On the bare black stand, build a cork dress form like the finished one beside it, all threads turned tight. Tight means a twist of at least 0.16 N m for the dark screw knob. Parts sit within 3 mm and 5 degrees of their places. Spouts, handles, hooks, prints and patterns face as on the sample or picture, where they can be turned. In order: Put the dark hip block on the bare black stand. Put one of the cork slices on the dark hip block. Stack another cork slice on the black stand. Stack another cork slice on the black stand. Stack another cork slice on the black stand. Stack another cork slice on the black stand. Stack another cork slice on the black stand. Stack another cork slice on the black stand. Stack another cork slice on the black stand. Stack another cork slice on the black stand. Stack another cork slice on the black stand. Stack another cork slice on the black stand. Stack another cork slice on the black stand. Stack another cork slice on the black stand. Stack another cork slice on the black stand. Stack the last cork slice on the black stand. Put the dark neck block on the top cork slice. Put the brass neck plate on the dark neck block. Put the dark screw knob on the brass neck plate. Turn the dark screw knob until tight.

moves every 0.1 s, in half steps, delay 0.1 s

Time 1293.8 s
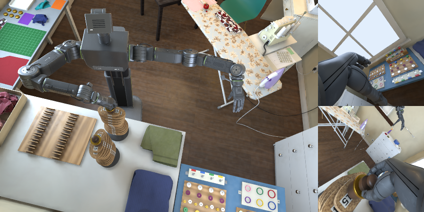C565 R452769376500600500600500502030t511517604i520560605m505559605r492534553l482533548e356725393 L629752379503595470491530595080t513510603i518411604m503410605r489410602l476412586e568741450

R499498504499560498500t504518496i498489498m500492498r500500498l500500498
R499498504502554499500t505521494i498488497m500491497r500500498e513442525
R499498502500550500500t506524494i498488497m500490497r500500498l500500498
R499498502500550500500t506525493i498487497r500500498
R499498504500564500500r500501498l500501498
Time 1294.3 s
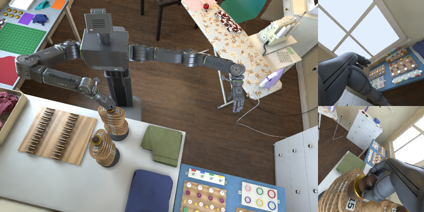C565 R452769376500600500592500460030t511517604i520560606m506559605r492533550l482533545e357712399 L629752379503595470491530595080t513510603i518411604m503410605r489410602l476412586e568741450

R499498504500592500500e562420537
R499498504500620500500
R499498504500638500500e617412543
R501496502498644499500i498486496m499489496r500501499l500501499
R501496502498646501500e642444534
